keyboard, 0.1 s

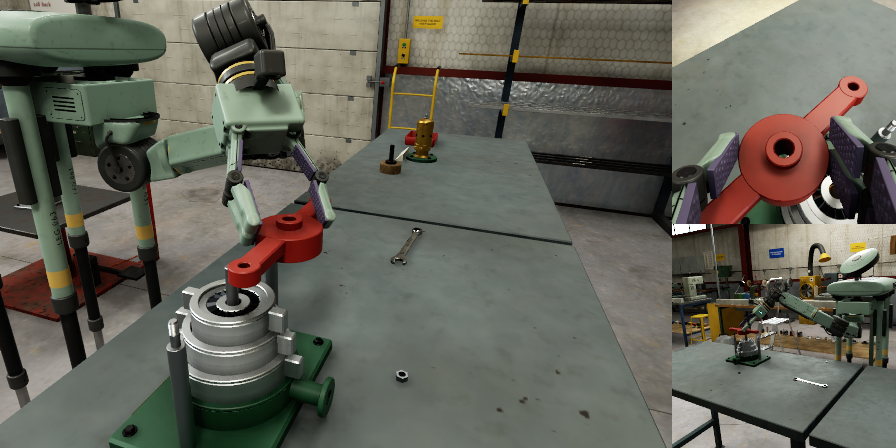R -41 153 390, 34 66 -67, -89 -1 -45, 66. Base. Camera 359, 2 38 92, 100 -4 0

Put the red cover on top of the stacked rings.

> a16 r1 s4 x10
